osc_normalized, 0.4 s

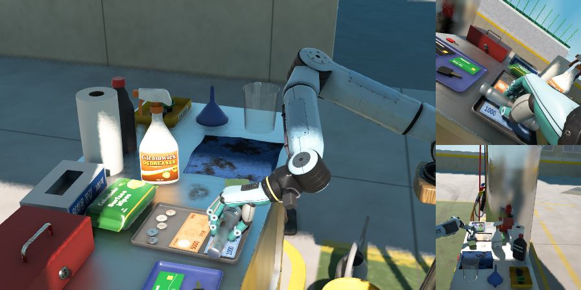R 721 359 38, 33 16 -93, 93 10 35, 22, tips 16 28 124, 21 65 126, 4 64 125, -12 63 122, -27 63 109. Camera 475 1255 721, 25 -86 -45, -96 -28 0

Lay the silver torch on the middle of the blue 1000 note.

[0.005, -0.003, -0.049, 0.000, 0.000, 0.000, 0.85, -0.009, -0.001, 0.000, 0.000, 0.000, 0.000, 0.000, 0.000, 0.000, -0.001, -0.008, -0.007, 0.000, 0.000, 0.000]
